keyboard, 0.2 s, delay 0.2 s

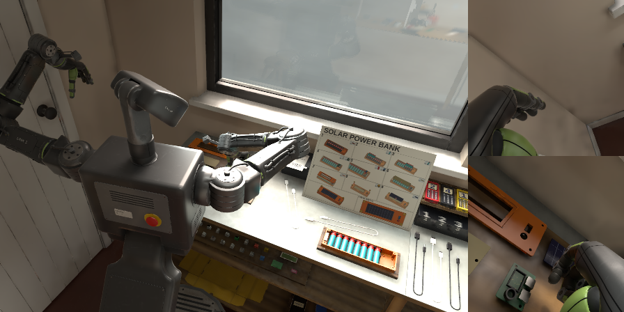R 25 965 1153, 0 100 0, 44 0 90, 21, tips 17 22 106, 17 72 107, 6 43 74, -10 40 66, -21 39 60. L -561 612 1175, 0 100 0, -24 0 -97, 96, tips 15 12 123, 21 -106 124, 4 -106 125, -13 -107 122, -28 -104 102. Base. Camera 1006, 2 62 79, 100 -3 0

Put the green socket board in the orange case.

R> a5 f5 w6 q1 x1
